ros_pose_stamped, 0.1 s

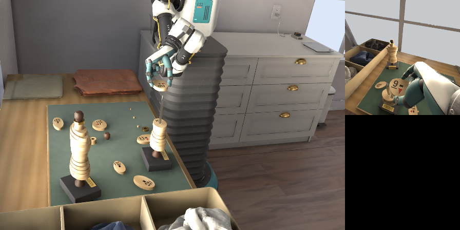R 540 -338 317, 50 0 -86, -1 -100 0, 34, tips 14 9 124, 14 71 125, 6 45 63, -10 43 55, -22 42 50. Base. Camera 1643 -705 822, -82 32 -47, 31 95 11
pose: {position: {x: 0.5395, y: -0.3380, z: 0.3171}, orientation: {x: -0.965, y: 0.005, z: -0.261, w: 0.001}}
gripper: {position: 0.0340}
thumb: {thumb_x: 0.0136, thumb_y: 0.0090, thumb_z: 0.1243}
index: {index_x: 0.0141, index_y: 0.0714, index_z: 0.1253}
middle: {middle_x: 0.0064, middle_y: 0.0446, middle_z: 0.0627}
ring: {ring_x: -0.0099, ring_y: 0.0429, ring_z: 0.0555}
little: {little_x: -0.0220, little_y: 0.0420, little_z: 0.0504}
base: {forward: 0.0000, left: 0.0000, turn_left: 0.000}

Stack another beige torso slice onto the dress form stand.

pose: {position: {x: 0.5555, y: -0.3382, z: 0.3173}, orientation: {x: -0.965, y: 0.010, z: -0.260, w: 0.000}}
gripper: {position: 0.0192}
thumb: {thumb_x: 0.0151, thumb_y: 0.0367, thumb_z: 0.1197}
index: {index_x: 0.0183, index_y: 0.0447, index_z: 0.1172}
middle: {middle_x: 0.0064, middle_y: 0.0447, middle_z: 0.0627}
ring: {ring_x: -0.0100, ring_y: 0.0426, ring_z: 0.0556}
little: {little_x: -0.0213, little_y: 0.0412, little_z: 0.0508}
base: {forward: 0.0001, left: 0.0000, turn_left: 0.000}
